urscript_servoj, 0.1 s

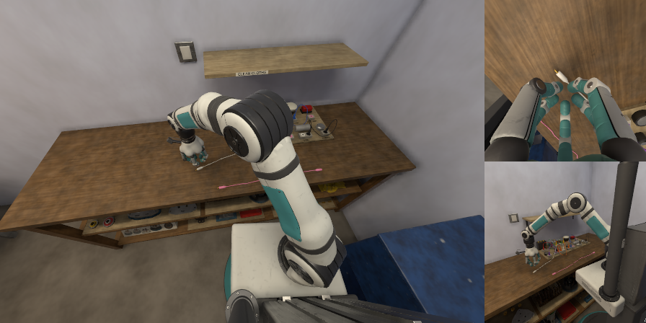R joints -43 33 91 -2 56 111, 491 392 80, 2 -3 -100, 39 -92 3, 23, tips 0 -20 147, 19 -6 146, 11 16 147, -12 16 147, -19 -6 147. Torso joints 587. Base. Camera 15 187 723, 58 -2 -81, -3 -100 0
servoj([-0.7487, 0.5757, 1.5940, -0.0339, 0.9754, 1.9370])
rq_move(218)
set_thumb([0.000, -0.020, 0.147])
set_index([0.019, -0.006, 0.146])
set_middle([0.011, 0.016, 0.147])
set_ring([-0.012, 0.016, 0.147])
set_little([-0.019, -0.006, 0.147])
set_torso([0.587])
set_base([0.000, 0.000, 0.0000])

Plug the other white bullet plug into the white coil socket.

servoj([-0.7481, 0.5856, 1.6003, -0.0338, 0.9581, 1.9412])
set_middle([0.011, 0.016, 0.146])
set_little([-0.019, -0.006, 0.146])
